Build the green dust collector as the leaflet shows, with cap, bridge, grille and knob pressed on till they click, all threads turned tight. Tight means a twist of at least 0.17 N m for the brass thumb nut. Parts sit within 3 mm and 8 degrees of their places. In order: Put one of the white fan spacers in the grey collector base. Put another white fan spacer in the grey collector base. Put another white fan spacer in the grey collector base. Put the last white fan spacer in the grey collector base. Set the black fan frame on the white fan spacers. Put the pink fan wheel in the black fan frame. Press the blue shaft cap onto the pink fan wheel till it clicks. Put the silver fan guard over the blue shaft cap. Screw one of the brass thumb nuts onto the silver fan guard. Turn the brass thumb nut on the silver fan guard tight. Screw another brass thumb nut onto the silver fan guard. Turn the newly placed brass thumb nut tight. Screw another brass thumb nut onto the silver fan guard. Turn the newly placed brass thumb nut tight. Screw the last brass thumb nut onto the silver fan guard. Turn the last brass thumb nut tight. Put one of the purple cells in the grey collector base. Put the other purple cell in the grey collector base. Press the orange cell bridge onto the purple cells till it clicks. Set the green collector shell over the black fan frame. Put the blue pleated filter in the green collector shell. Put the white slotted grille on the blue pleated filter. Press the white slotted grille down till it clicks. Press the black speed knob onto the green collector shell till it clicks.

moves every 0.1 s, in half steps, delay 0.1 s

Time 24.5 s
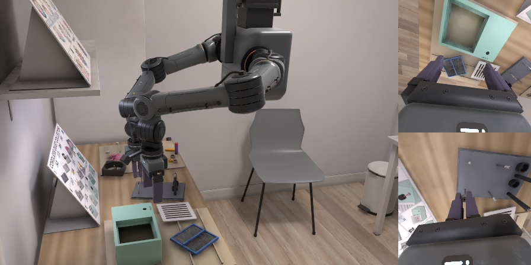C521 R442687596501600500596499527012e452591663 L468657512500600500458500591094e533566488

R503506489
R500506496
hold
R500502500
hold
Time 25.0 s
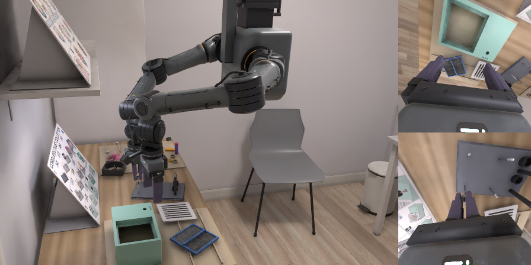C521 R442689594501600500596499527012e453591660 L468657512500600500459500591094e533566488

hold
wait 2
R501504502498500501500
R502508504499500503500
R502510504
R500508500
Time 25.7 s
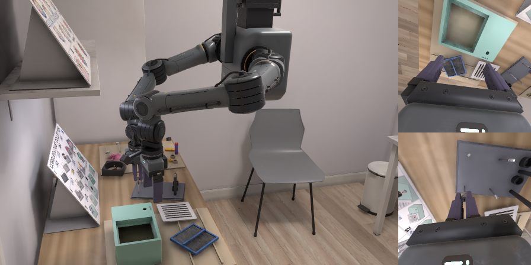C521 R442690594500600500596500527012e453592661 L468657512500600500459500591094e533566488

R500508500
R500508500
hold
hold
hold
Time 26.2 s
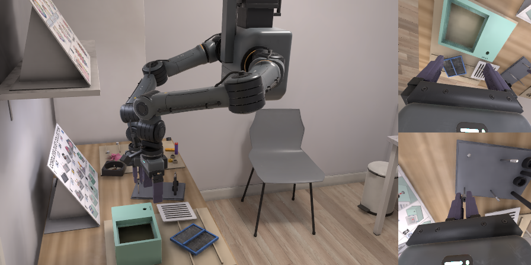C521 R442692594499600500596501527012e454593660 L468657512500600500458500591094e533566488

R500514500
R500530500
R503544501
R500550500
R500546500
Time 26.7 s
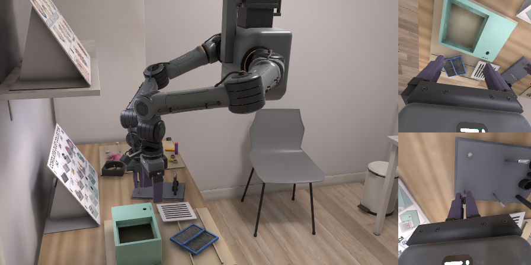C521 R442699594499600500596501527012e455596659 L468657512500600500458500591094e533566488

R500534500
R500520500
R501510502
hold
hold
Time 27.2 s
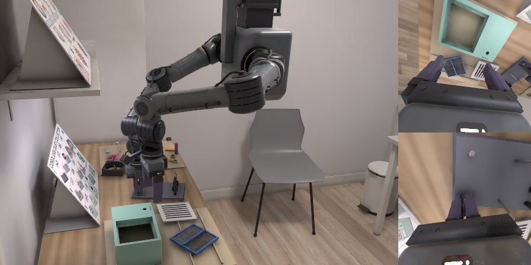C521 R442706594499600500596501527012e458601657 L468657512500600500459500591094e533566488

hold
hold
R500500500500500500512
hold
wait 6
R500480500
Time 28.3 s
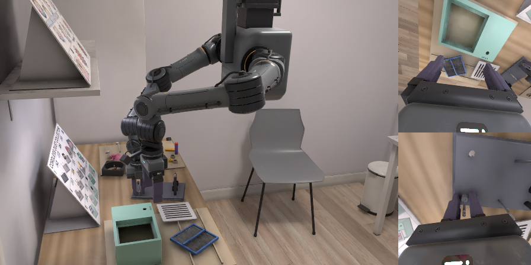C521 R442706594499600500596501527024e458601657 L468657512500600500458500591094e533566488

R500458500
R496432502500498500500
R500414504500494500500e472450523
R496416522500482500500e469446536
R492432542500470500500e470452551
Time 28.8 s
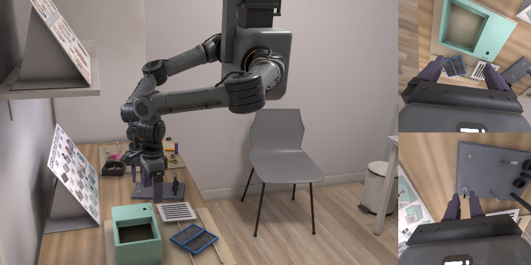C521 R442687596499600499594501533024e452590663 L468657512500600500458500591094e533566488

R490462564501466497500
R488490578501464497500
R487506585502464499500
R486510588500464500500
R485510586500464500500
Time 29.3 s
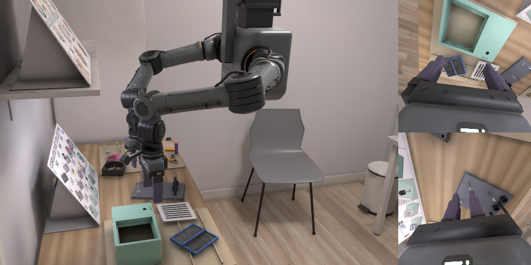C521 R439683614500600500580501560024e447585679 L468657512500600500459500591094e533566488

R484510587500466500500
R485510586500466500500
R486510588500464500500e504482570
R485510586502464499500
R485510584500464500500
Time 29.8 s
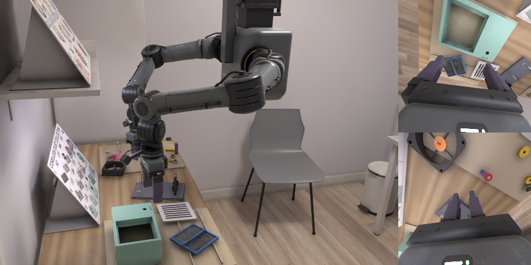C521 R435686641500600500552500585024e447581704 L468657512500600500459500591094e533566488

R487510585500464500500
R486510588500466500500
R485510584500466500500
R485510586500464500500e519482555
R485510586500464500500
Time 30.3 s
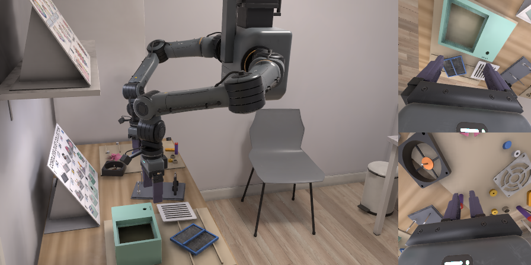C521 R431689662500600500524500597024e452578719 L468657512500600500459500591094e533566488

R485510586500464500500
R485510586502464499500
R487510585500464500500
R485512586500464500500e532502549
R486516583500466500500e531508543
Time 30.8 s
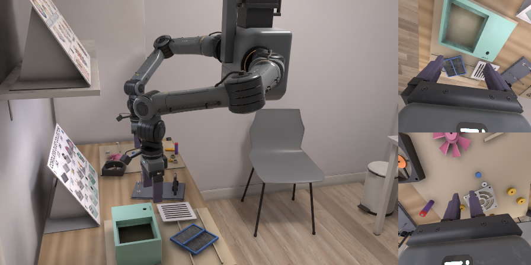C521 R427691686500600500489500599024e458575733 L468657512500600500458500591094e533566488

R491526558500476500500
R494532532501484502500
R497526513
R500516504500498500500
R498508501
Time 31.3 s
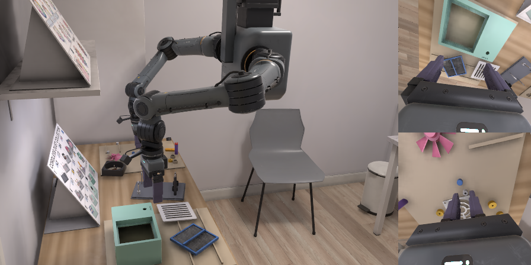C521 R426698698500600500472500596024e462578738 L468657512500600500458500591094e533566488

R500506500
hold
R500500500
hold
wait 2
R500514500
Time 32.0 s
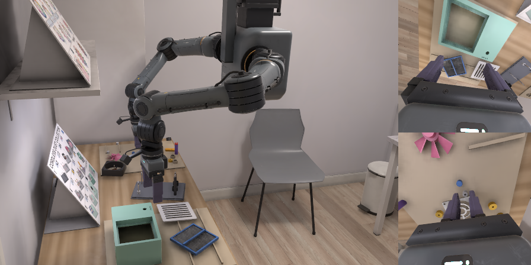C521 R425699698500600500473500596024e462578738 L468657512500600500459500591094e533566488

R498526501
R500530500
R500528500
R500520500
R500510500
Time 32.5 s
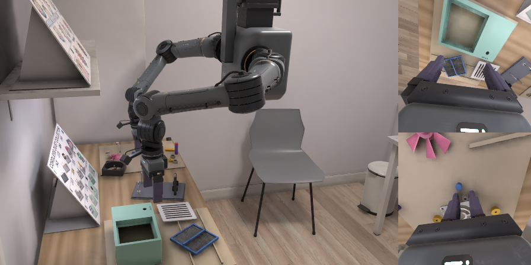C521 R425705698500600500473500596024e461582735 L468657512500600500458500591094e533566488

hold
hold
R500500500502500499476
hold
hold
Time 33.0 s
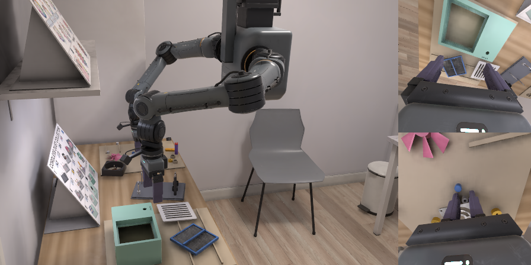C521 R425706698500600501473500596024e461583734 L468657512500600500459500591094e533566488

hold
hold
hold
hold
hold
R500480500
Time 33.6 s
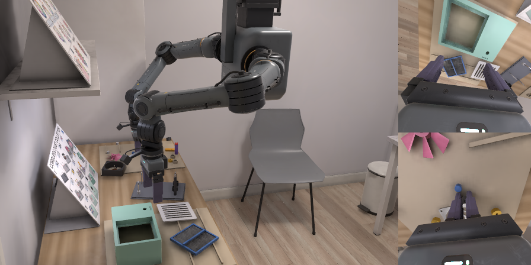C521 R425706698500600501473500596013e461583734 L468657512500600500458500591094e533566488

R500458500
R502432495
R507416483e510452524
R515428454
R526456424
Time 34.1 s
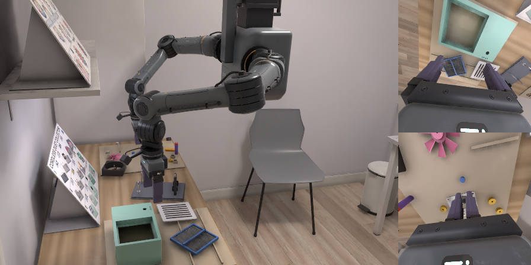C521 R426690695500600500473500596013e463575739 L468658512500600500458500591094e533566488

R533482407
R535496401500500500500
R535500401e466508441
R535500401e466510432
R533500402e468512429
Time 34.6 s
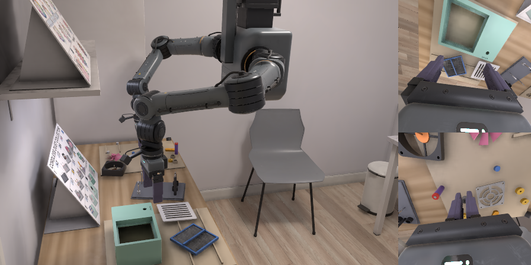C521 R435687669500600501473499596013e455575728 L468657512500600500458500591094e533566488

R535502401e471514425
R535502401
R533500402
R533500402
R536502403
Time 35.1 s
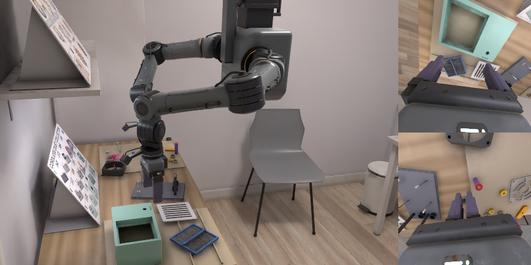C521 R445687642500600501473499596013e448579707 L468657512500600500458500591094e533566488

R535500401
R535500401e498514409
R533500402e504510406
R534502404e510510405
R536502403
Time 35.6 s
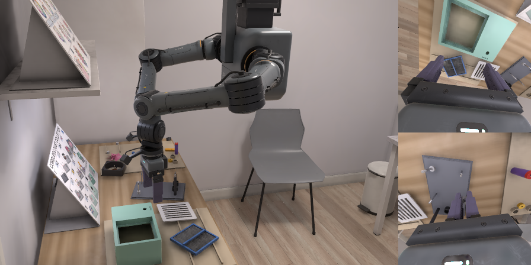C521 R454687615500600501473499596013e447583682 L468657512500600500458500591094e533566488

R533500407
R527500426
R518502448
R510506470
R504506487
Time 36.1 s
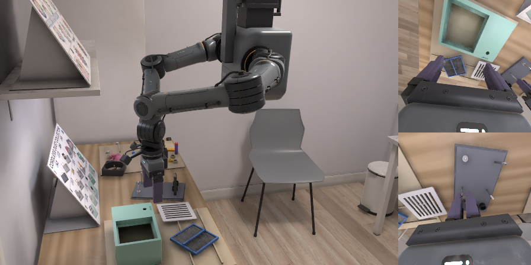C521 R461688594500600501473499596013e452587660 L468657512500600500458500591094e533566488

R500506496
hold
R500502500
hold
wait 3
R500504500
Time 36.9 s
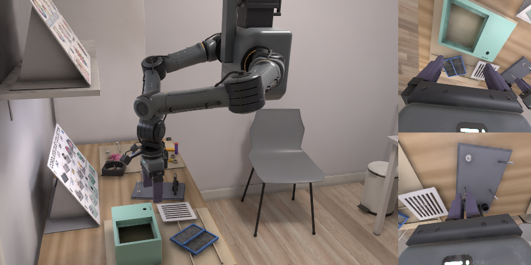C521 R462689593500600500473500596013e453587658 L468657512500600500459500591094e533566488

R500508500
R500510500
R500508500
R500508500
R500508500
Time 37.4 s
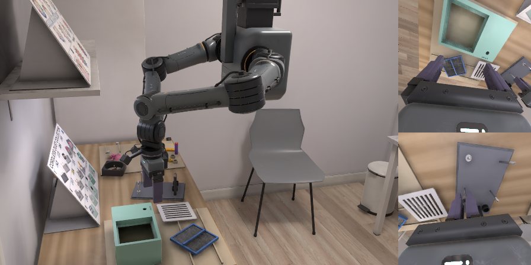C521 R462691593500600500473500596013e453589658 L468657512500600500458500591094e533566488

hold
hold
hold
R500514500
R500530500
R500544500
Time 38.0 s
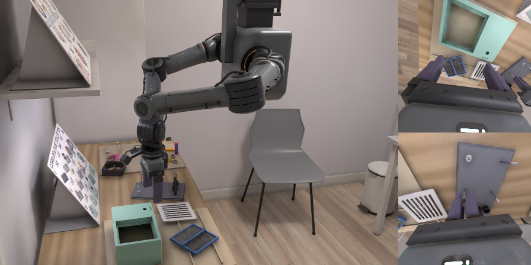C521 R461693593500600501473500596013e454590658 L468657512500600500459500591094e533566488

R500550500
R500544500
R500534500
R500522500
R500510500
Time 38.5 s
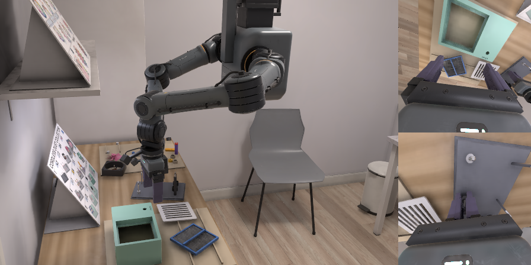C521 R462704594500600501473499596013e457596656 L468657512500600500458500591094e533566488

hold
hold
R500500500
hold
hold
hold
R500500500500500500511
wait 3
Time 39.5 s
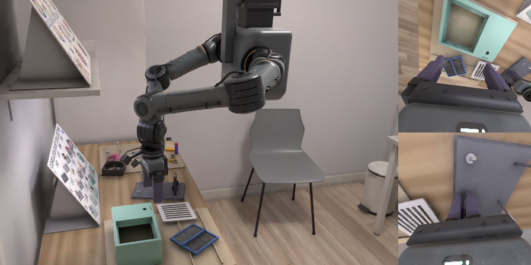C521 R462705593500600500473500596017e457597655 L468657512500600500458500591094e533566488

hold
hold
R500480500
R500458500
R498430501500502500500
R496412506500506500504
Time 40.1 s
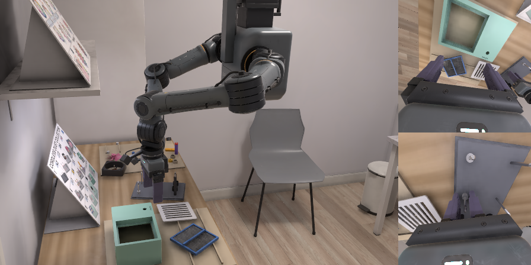C521 R462701593500600500473500596024e456595656 L468657512500600500458500591094e533566488

R484414526498514505500
R470432551498522510500
R459464575499526512500
R452494587499528512500
R449508593499528512500e486492583
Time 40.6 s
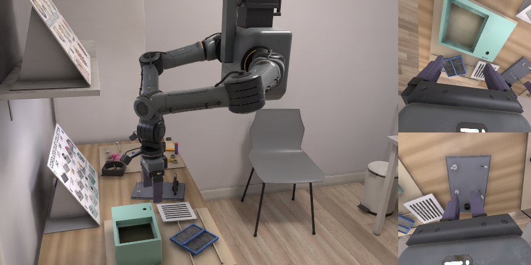C521 R456682604493600499488500599028e448584670 L468657512500600500459500591094e533566488

R449510593501526511500
R449510593501526511500
R451510592501528511500
R450510595502528513500
R450510595502526513500
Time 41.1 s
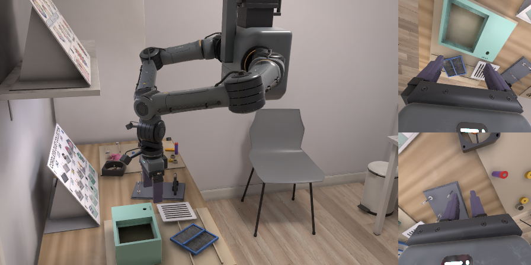C521 R440684632482598503517500599028e447583697 L468657512500600500459500591094e533566488

R450508595504526512500e509490565
R450508595504526512500e510488560
R449508593504526512500
R450508595505528511500
R450508595505528511500
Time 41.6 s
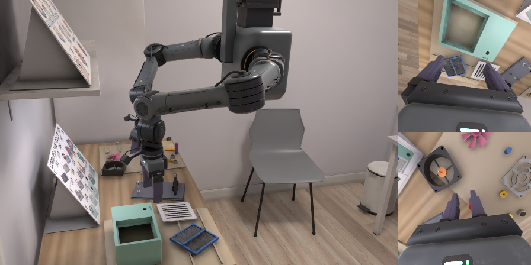C521 R428687656474596511538500592028e449581711 L468657512500600500458500591094e533566488

R450508595505526511500
R452508596507526510500
R452508596507526510500e513496529
R452508596507526510500e511494526
R451508597507528510500
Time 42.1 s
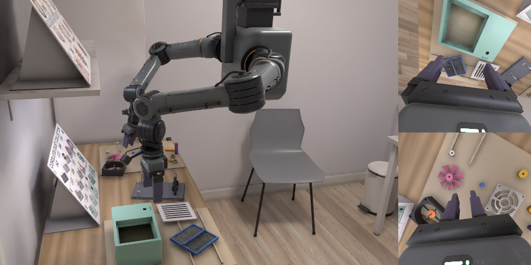C521 R413689685469592525563500578028e454581724 L468657512500600500458500591094e533566488

R452508596509528509500
R454508595509526509500
R454508595509526509500
R452506596511526508500
R453508593510526506500e495510487
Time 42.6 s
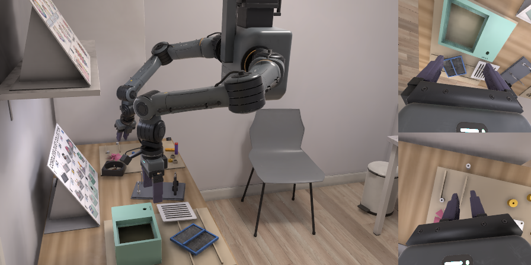C521 R400691712470586541581500559028e456583727 L468657512500600500458500591094e533566488

R456512590510526506500
R468520566507520505500
R483530538505512502500
R492528515
R497518504501500502500
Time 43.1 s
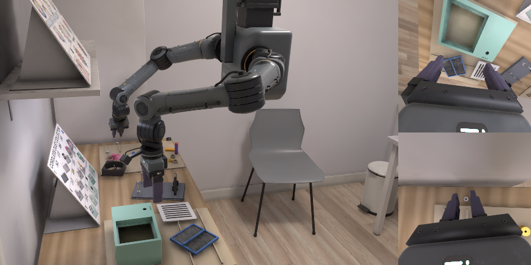C521 R391696730476582551590500544028e455588722 L468657512500600500459500591094e533566488

R500508500
R502506499
hold
hold
hold
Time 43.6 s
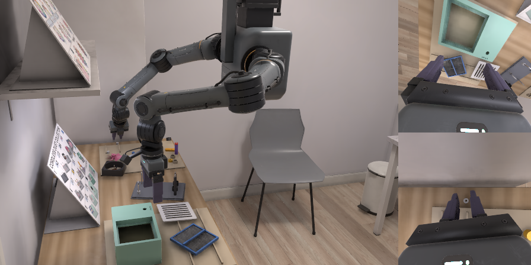C521 R391699730475582552590500544028e455590720 L468657512500600500459500591094e533566488

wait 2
R498512501
R498526501
R502532499
R500528500
R500518500
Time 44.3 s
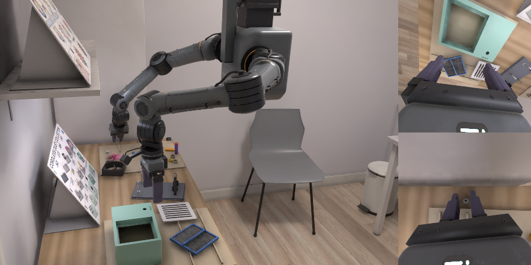C521 R391704730475582552590500544028e455595717 L468657512500600500458500591094e533566488

R500510500
hold
hold
R500498500500500500472
hold
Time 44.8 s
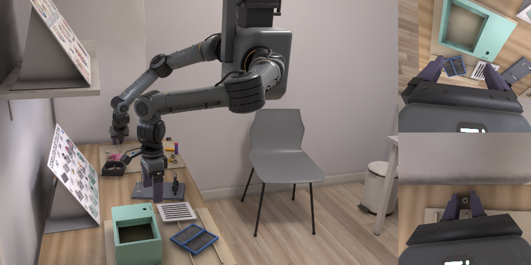C521 R391706730475582552590500544028e455596716 L468657512500600500459500591094e533566488

R500500500
hold
hold
hold
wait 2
R501482497
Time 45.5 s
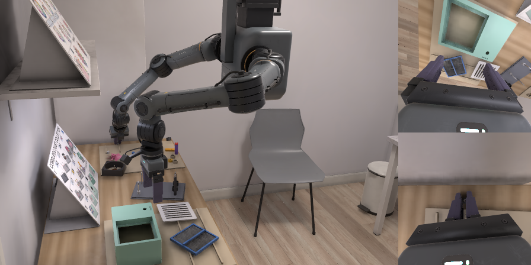C521 R391706730475582552590500543013e455595716 L468657512500600500458500591094e533566488

R504462491500496500500
R511458474500482500500
R524466454500470500500
R535476442500466500500e507464535
R535484437500464500500e504468525
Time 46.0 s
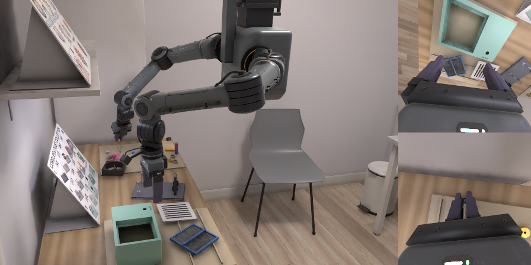C521 R395698722467582547582500557013e456588724 L468657512500600500459500591094e533566488

R534488435500464500500
R536488434499464498500
R538488434499464498500
R536488434500464500500e513498520
R536488434500464500500
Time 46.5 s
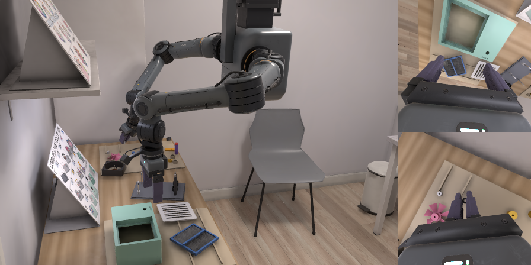C521 R406693702452582531555500584013e459582731 L468657512500600500458500591094e533566488

R537488436500464500500
R536488434500464500500e508498516
R538488434500464500500e511504517
R541490434500464500500
R538488434500462500500e505498509
